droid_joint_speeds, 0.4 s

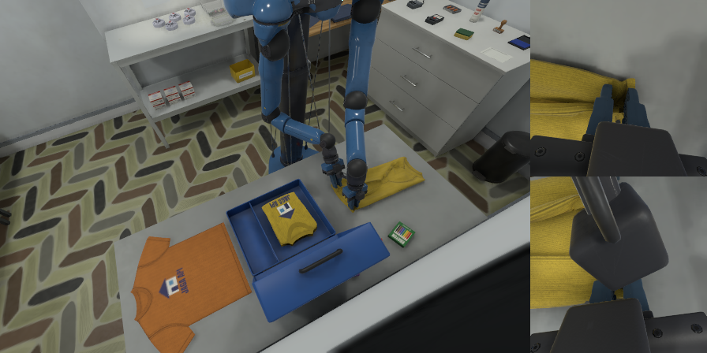R joints -23 -13 109 -19 -63 32, 468 -119 802, 60 -5 -79, -9 -100 0, 15. L joints -36 38 46 -8 -71 34, 594 -126 801, 26 -3 -96, -8 -100 1, 17. Torso joints 681. Base. Camera 875 -652 1823, -51 21 -83, 48 87 -8

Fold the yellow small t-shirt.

[-0.05, 0.02, -0.02, -0.03, -0.03, 0.05, 0.93, 0.03, -0.04, 0.08, 0.02, -0.03, -0.04, 0.90, 0.000, 0.000, 0.000, 0.000]
